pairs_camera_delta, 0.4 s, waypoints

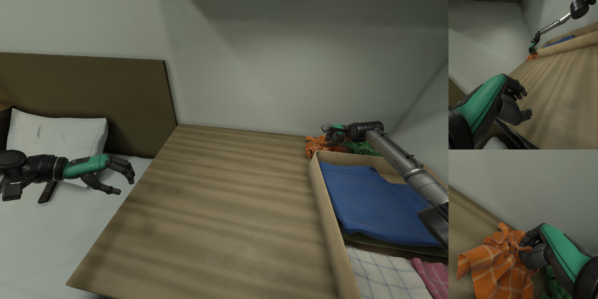R 449 -22 747, 5 62 79, 23 -77 59, 0, tips 17 46 119, 21 59 124, 4 60 123, -13 61 122, -28 63 110. L -291 103 503, 48 66 58, -74 66 -12, 31, tips 15 -24 124, 21 -70 125, 4 -70 125, -13 -70 122, -28 -72 109. Base. Head 0 32. Camera 1284, 0 -76 -65

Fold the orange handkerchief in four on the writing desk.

R: thumb thumb_x=+2 thumb_y=+21 thumb_z=-11 index index_x=-1 index_y=-16 index_z=-6 middle middle_x=+1 middle_y=-8 middle_z=-2 ring ring_x=+0 ring_y=-4 ring_z=+0 little little_x=+0 little_y=-4 little_z=+0 | L: position x=+0 y=+0 z=+0 grip=+1 thumb thumb_x=+0 thumb_y=+0 thumb_z=+0 index index_x=+0 index_y=+1 index_z=+0 middle middle_x=+0 middle_y=+0 middle_z=+0 ring ring_x=+0 ring_y=+1 ring_z=+0 little little_x=+0 little_y=+1 little_z=+0 | base forward=+0 left=+0 turn_left=+0.0
